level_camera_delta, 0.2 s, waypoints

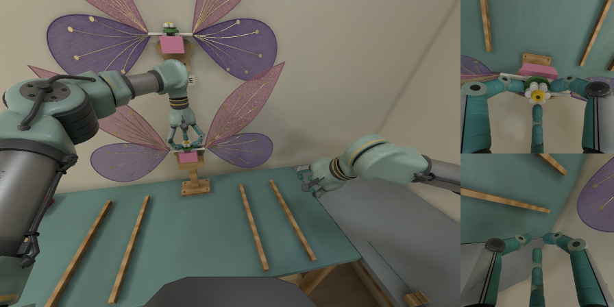R 264 380 381, -9 82 56, 4 -56 83, 23, tips 0 -19 146, 17 10 146, -16 9 146. L -167 311 509, -1 100 1, -66 0 -75, 47, tips 0 32 133, 27 -16 133, -28 -16 133. Base. Head 0 34. Camera 597, 0 57 82, 100 0 0

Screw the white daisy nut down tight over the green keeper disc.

R500500500500500500501t500499500i501500500m500500500 L499500500500428499499t500500500i500500500m500500500 B500500500
